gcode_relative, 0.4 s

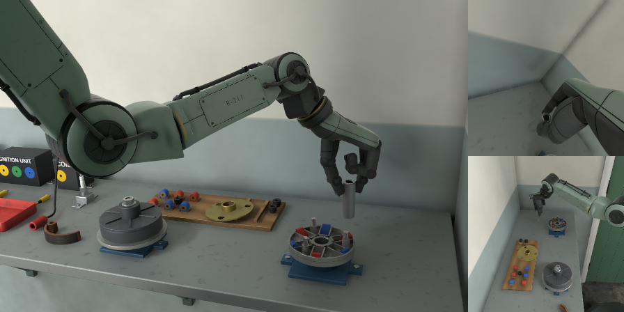R 536 -475 112, 2 -3 -100, 34 -94 4, 7, tips 20 36 148, 21 73 150, 8 52 81, -13 49 72. Base. Camera -351 -447 493, 92 20 -34, 20 -98 -5

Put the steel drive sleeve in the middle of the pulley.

G91 G1 X-74.8 Y33.6 Z39.6 A-0.2 B0.2 C1.6 S0.0
M100 (middle) 0.1 0.6 -2.2
M100 (ring) 0.0 0.5 -1.6
